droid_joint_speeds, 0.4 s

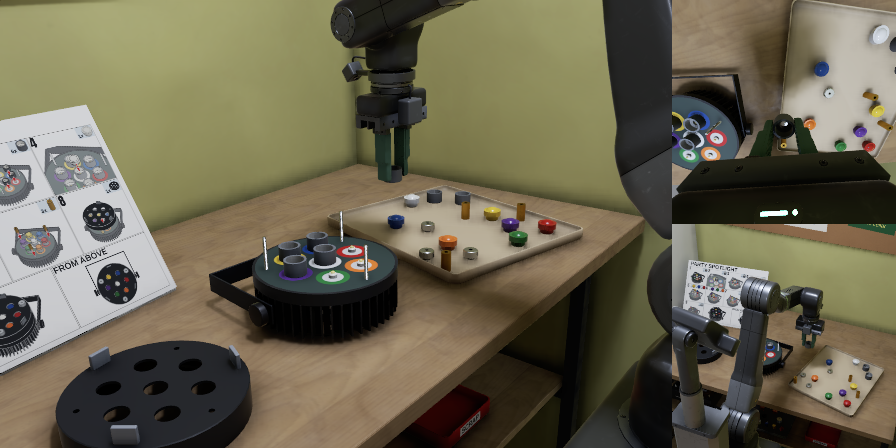R joints 4 29 80 -1 71 -1, 548 -101 144, 0 -1 -100, -5 -100 1, 29. Torso joints 401. Base. Camera -49 677 414, 64 -69 -34, -74 -67 -4

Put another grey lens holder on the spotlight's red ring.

[-0.44, -0.20, 0.22, 0.02, -0.02, 0.49, 1.00, 0.000, 0.000, 0.000, 0.000]
